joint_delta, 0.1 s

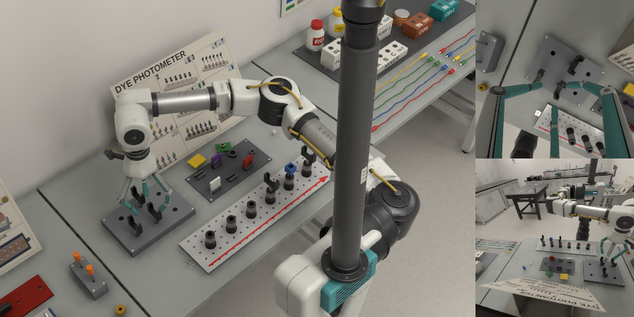R joints 101 9 -88 71 -86 94 -29, 577 94 119, -1 0 -100, 2 -100 0, 60, tips 0 -37 199, 31 18 199, -32 18 199. Torso joints 268. Base. Camera -328 556 1406, 51 -43 -75, -65 -76 0

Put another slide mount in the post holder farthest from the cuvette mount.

R482502491505488482496503t500499501i502501501m498501501 B500500500
